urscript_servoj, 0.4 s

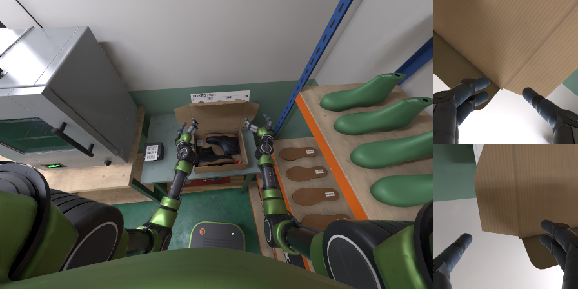R joints -3 4 84 -86 -21 -6, 716 -178 1122, 92 38 -9, -38 92 1, 100, tips 0 -59 146, 12 58 146, -12 58 147. L joints -10 -6 99 -58 -45 0, 646 200 1134, 100 -9 1, 8 84 -54, 48, tips 0 33 145, 12 -32 147, -12 -32 147. Torso joints 826. Base. Camera 101 5 1816, 52 4 -85, 7 -100 0
servoj([-0.0572, 0.0644, 1.4621, -1.4931, -0.3625, -0.1095]) # right
rq_move(53) # right
set_thumb([0.000, -0.059, 0.146]) # right
set_index([0.012, 0.058, 0.146]) # right
set_middle([-0.012, 0.058, 0.147]) # right
servoj([-0.1746, -0.1084, 1.7310, -1.0092, -0.7890, 0.0075]) # left
rq_move(158) # left
set_thumb([0.000, 0.033, 0.145]) # left
set_index([0.012, -0.032, 0.147]) # left
set_middle([-0.012, -0.032, 0.147]) # left
set_torso([0.826])
set_base([0.000, 0.000, 0.0000])

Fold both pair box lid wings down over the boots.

servoj([-0.0567, 0.0654, 1.4607, -1.4935, -0.3623, -0.1091]) # right
set_thumb([0.000, -0.058, 0.146]) # right
set_index([0.012, 0.059, 0.147]) # right
set_middle([-0.012, 0.058, 0.146]) # right
servoj([0.0005, -0.1302, 1.6879, -1.2491, -0.5113, -0.1156]) # left
rq_move(155) # left
set_thumb([0.000, 0.034, 0.145]) # left
set_index([0.012, -0.033, 0.147]) # left
set_middle([-0.012, -0.033, 0.147]) # left
